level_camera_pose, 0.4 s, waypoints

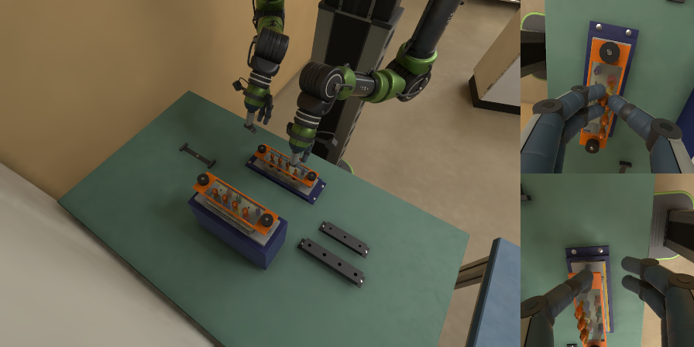R -17 635 577, 0 100 0, 54 0 84, 30, tips 0 -24 146, 12 23 146, -12 23 147. L 99 629 437, 3 100 4, -50 5 -86, 1, tips 0 9 146, 12 -10 147, -12 -9 147. Base. Camera 763, -1 85 53, 100 2 0
R496659394500600500554500584030t500500500i500500500m500500500 L525657359503600504450505414001t500500500i500500500m500500500 B500500500

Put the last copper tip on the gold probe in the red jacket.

Rm500501500 L525658361503600504449505414000t500494498i500505498m500503499
